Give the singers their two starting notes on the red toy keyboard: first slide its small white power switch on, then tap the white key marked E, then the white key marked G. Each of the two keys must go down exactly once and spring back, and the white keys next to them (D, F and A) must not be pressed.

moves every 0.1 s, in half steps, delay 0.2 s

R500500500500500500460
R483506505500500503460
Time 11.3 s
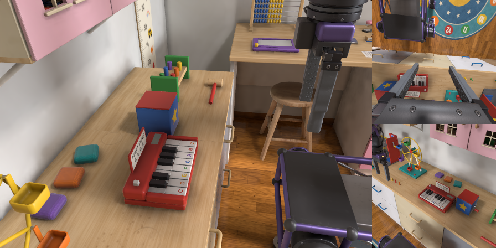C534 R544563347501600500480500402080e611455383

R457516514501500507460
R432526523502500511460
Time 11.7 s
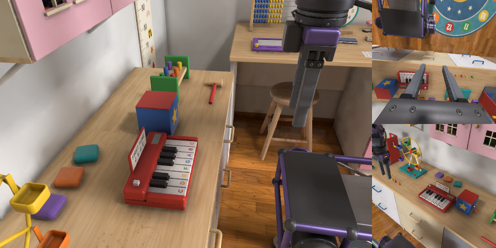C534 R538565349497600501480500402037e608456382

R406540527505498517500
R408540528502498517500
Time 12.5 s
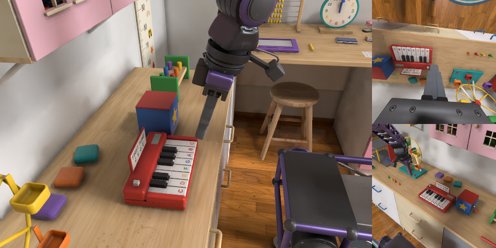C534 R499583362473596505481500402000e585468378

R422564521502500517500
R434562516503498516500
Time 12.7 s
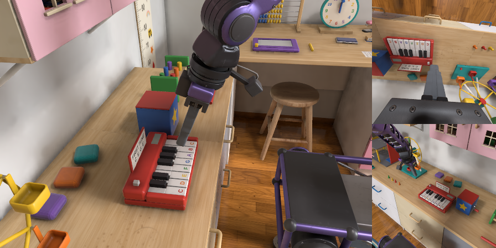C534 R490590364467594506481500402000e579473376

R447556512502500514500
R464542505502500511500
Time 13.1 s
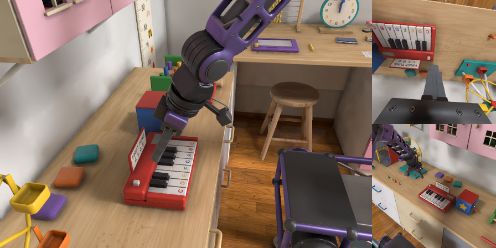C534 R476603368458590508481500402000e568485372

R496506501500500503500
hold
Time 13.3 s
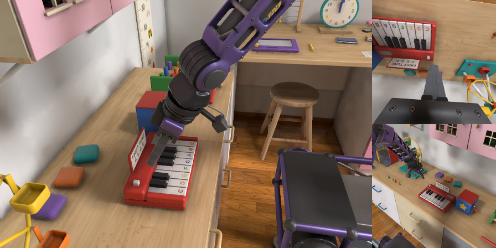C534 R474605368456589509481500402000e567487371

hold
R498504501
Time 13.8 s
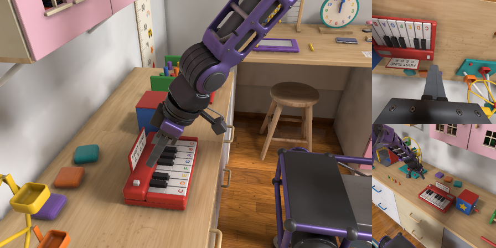C534 R474606368455589508482500402000e565490370

R460560506500498500500
R464564508500498500500
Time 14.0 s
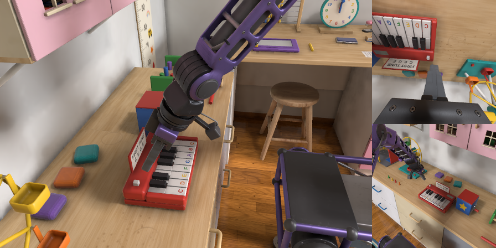C534 R470610369455589508482500402000e562493371

R468564509
R477550507498498501500
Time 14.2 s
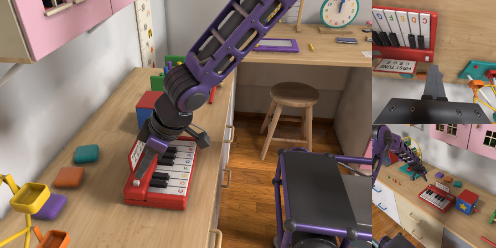C534 R466616369456589508483500402000e558500372

R488530505
R498512513
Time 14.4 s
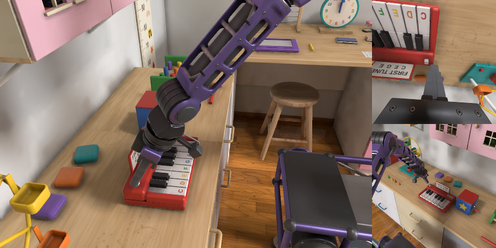C534 R462625371456589508483500401000e553509373

R503506521
R504502526
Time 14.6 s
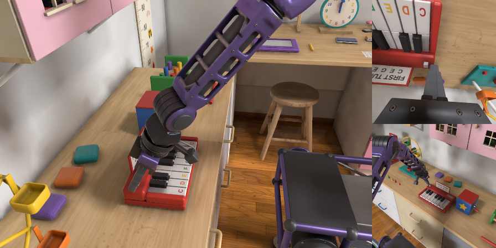C534 R461627371455589507484500401000e553510374

R504500526
R502500514
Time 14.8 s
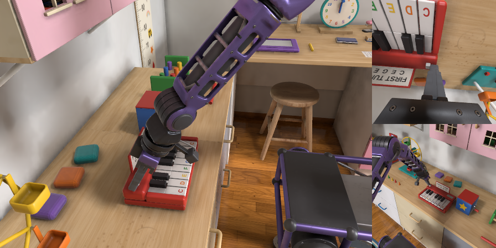C534 R461628373455589507484499401000e553510375

hold
hold
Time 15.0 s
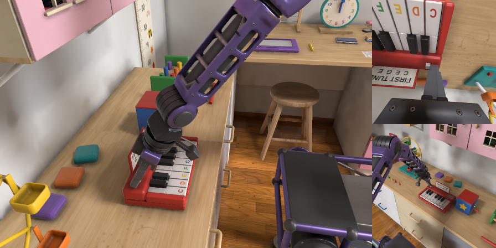C534 R461628376455589507484499401000e552509377

R504486499500500497500
R513472497500500494500
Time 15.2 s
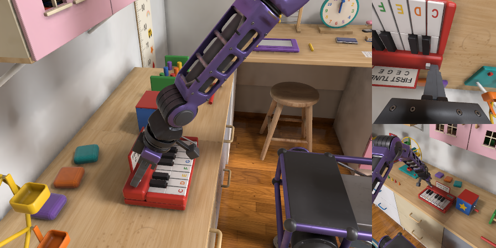C534 R461628376455589507484499401000e552509377

R539474511500500494500
R570494531500500494500
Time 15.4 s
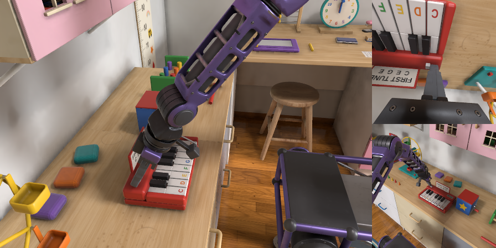C534 R462627376456590507484499401000e553509377

R586508547500500494500
R588518548499500493500
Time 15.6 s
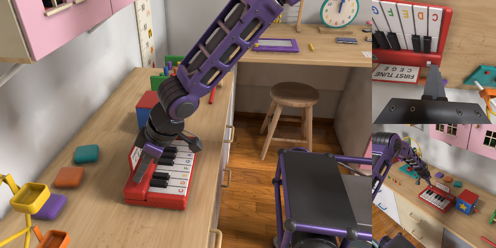C534 R467624377458591507484500401000e556501379

R574524542499500493500
R555522529498500494500
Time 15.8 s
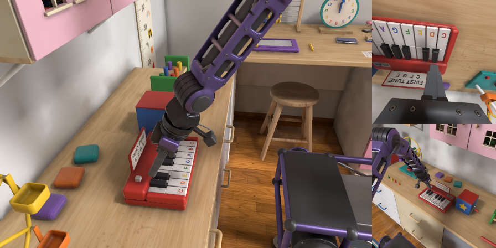C534 R475624381459591507484500401000e557499379

R533514513
R517508504
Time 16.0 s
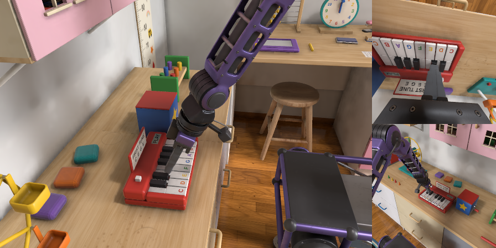C534 R485628386462592506484500401000e558496383

R506504498502500499500
R502502499
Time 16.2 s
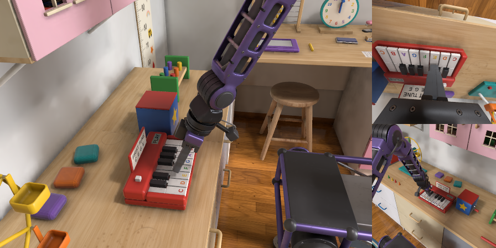C534 R487629388463593505484499401000e558495383

hold
hold
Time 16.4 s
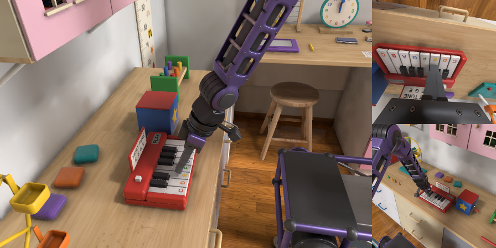C534 R488629387463593506484500401000e558495382

hold
R502506499
R504512499
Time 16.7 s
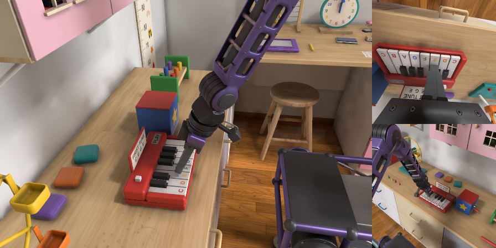C534 R488629387463593506484500401000e558496382

R503522500
R500526500
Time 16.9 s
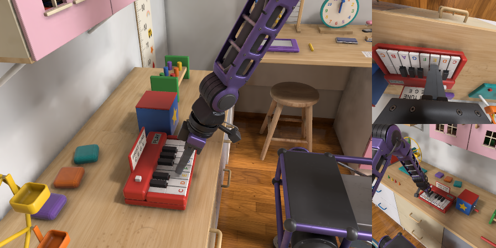C534 R488630387463593506484500401000e558496382

R500522500
hold
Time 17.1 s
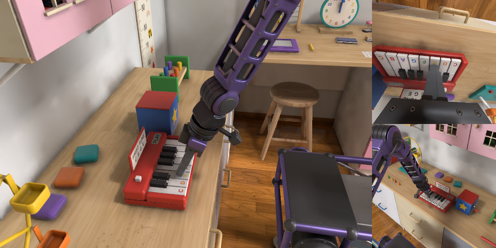C534 R489633387463593506484500401000e557498381

R500488500
R500472503
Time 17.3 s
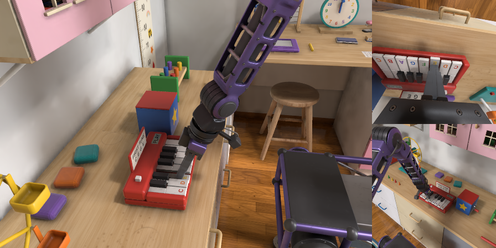C534 R489634387463593506484500401000e556499381

R503468521
R507476544
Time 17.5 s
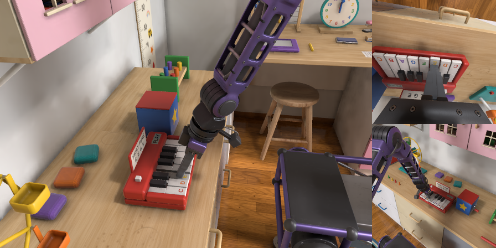C534 R489631387463593506484500401000e558497382

R509488559
R508502557
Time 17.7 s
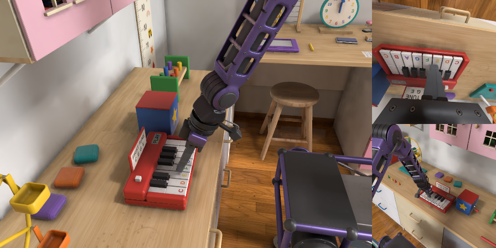C534 R489629390463593506484500401000e558495383

R506512540
R503520519
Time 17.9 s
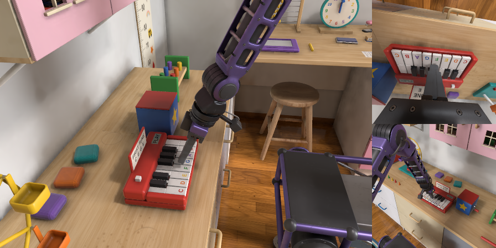C534 R490628398463593506484500401000e559494391

R500528503
R501532502
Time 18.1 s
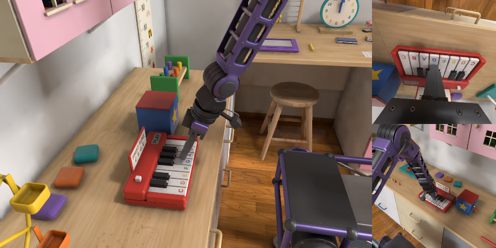C534 R491630400463593506484500401000e558495392

R500522500
hold
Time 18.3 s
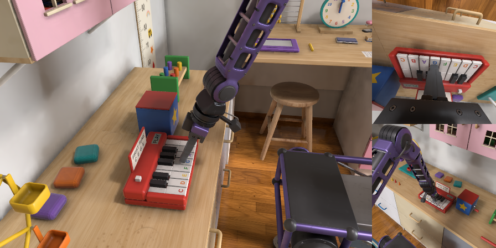C534 R491633400463593506484500401000e556497392

hold
R500484500
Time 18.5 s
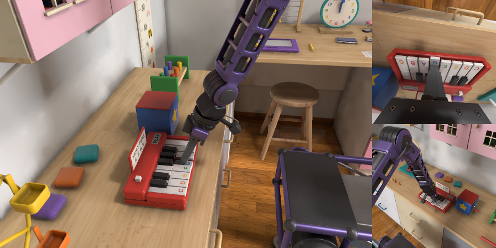C534 R491634400463593506484500401000e556498392

R503458500500500500540
R513432499500500500540
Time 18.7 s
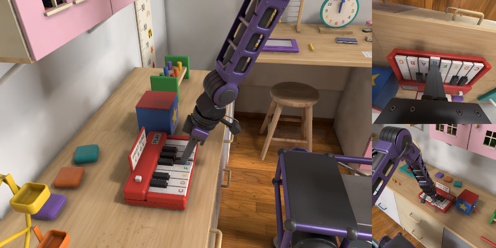C534 R491634400463593506484500401000e556498392

R526416496500500500540
R540406494500500500540
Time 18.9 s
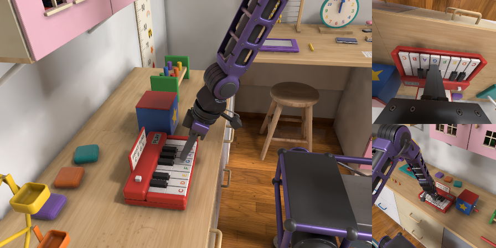C534 R492626400463593506484500401013e560491393

R549410492499500498540
R544428493499500498538
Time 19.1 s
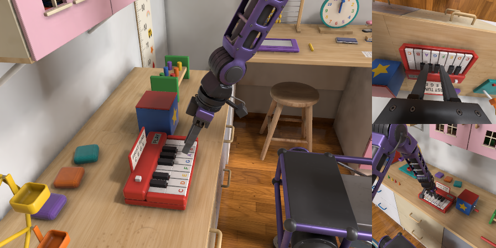C534 R495618400463593506484500401035e563487393

R536450495
R520474496
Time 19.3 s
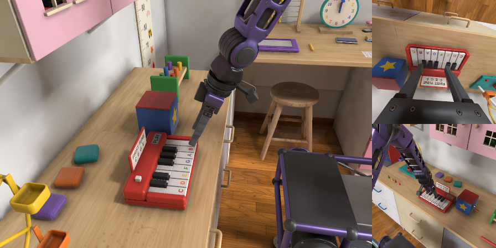C534 R500609399463593505484500401064e571478393

hold
hold
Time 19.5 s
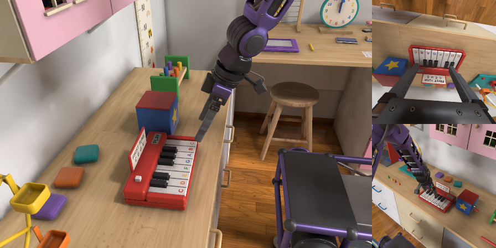C534 R504604398463593505484500401080e577473393

hold
hold
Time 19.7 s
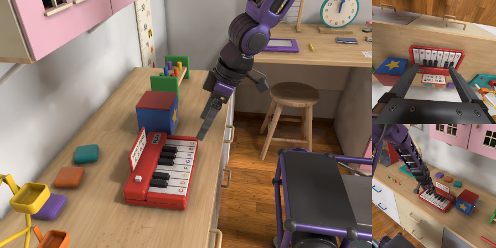C534 R504604398463593505484500401080e577472393

hold
hold
